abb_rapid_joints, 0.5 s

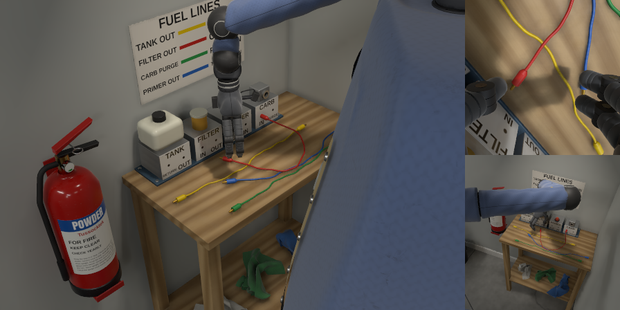R joints 84 81 -107 95 -69 -1 -15, 573 -713 92, -3 3 -100, -49 87 4, 79, tips 0 -51 177, 15 50 178, -15 50 178. Torso joints 890. Base. Camera 64 424 919, 34 -75 -57, -92 -39 -4
MoveAbsJ [84.4,80.6,-107.4,94.9,-68.6,-1.3,-15.4], vmax, fine, tool0;
g_MoveTo 78.6;
Set_thumb [0.0,-51.3,176.6];
Set_index [15.2,49.8,178.2];
Set_middle [-15.2,49.7,178.2];
Set_torso [890.1];
Set_base [0.0,0.0,0.0];

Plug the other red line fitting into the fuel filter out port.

MoveAbsJ [84.4,80.1,-106.9,94.6,-68.2,-3.1,-14.6], vmax, fine, tool0;
g_MoveTo 78.4;
Set_thumb [0.0,-51.0,176.6];
Set_index [15.2,49.8,178.4];
Set_middle [-15.2,49.0,177.9];
